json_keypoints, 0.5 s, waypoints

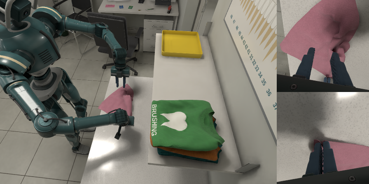R 554 -259 942, 0 35 -94, -100 -2 -1, 4. L 502 -32 1011, -1 -33 -94, 100 -4 0, 31. Base. Camera 663 -710 1813, -5 62 -78, 100 7 0
{"right": {"points": [554.0, -301.4, 1053.8, 565.9, -258.9, 941.6, 542.2, -259.3, 941.4]}, "left": {"points": [503.2, 8.1, 1124.2, 527.1, -32.8, 1011.0, 476.0, -30.6, 1011.0]}, "base": [0.0, 0.0, 0.000]}

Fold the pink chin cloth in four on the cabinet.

{"right": {"points": [581.5, -303.7, 1051.6, 594.0, -259.9, 940.1, 574.1, -261.8, 938.9]}, "left": {"points": [516.6, 34.3, 1116.8, 533.0, -9.9, 1003.5, 482.9, 0.6, 1003.8]}, "base": [0.0, 0.4, 0.000]}
